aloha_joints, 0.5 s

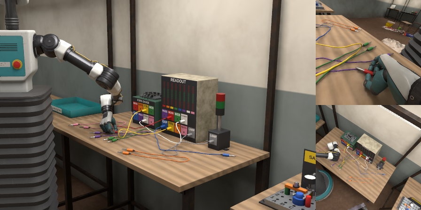R joints -28 59 87 -128 105 31, 74 -498 846, -18 -41 -89, -92 40 0, 0, tips 18 37 104, 19 60 106, 6 43 68, -10 40 60, -21 40 55. Torso joints 457. Base. Camera -1906 -543 1435, 97 -10 -21, -10 -99 0
[-0.484, 1.026, 1.517, -2.228, 1.829, 0.533, 0.00, 0.018, 0.037, 0.104, 0.019, 0.060, 0.106, 0.006, 0.043, 0.068, -0.010, 0.040, 0.060, -0.021, 0.040, 0.055, 0.457, 0.000, 0.000, 0.000]

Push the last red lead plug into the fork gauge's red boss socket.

[-0.488, 1.031, 1.520, -2.223, 1.825, 0.537, 0.12, 0.017, 0.027, 0.107, 0.017, 0.067, 0.108, 0.006, 0.043, 0.072, -0.011, 0.041, 0.064, -0.021, 0.039, 0.059, 0.457, 0.000, 0.000, 0.000]
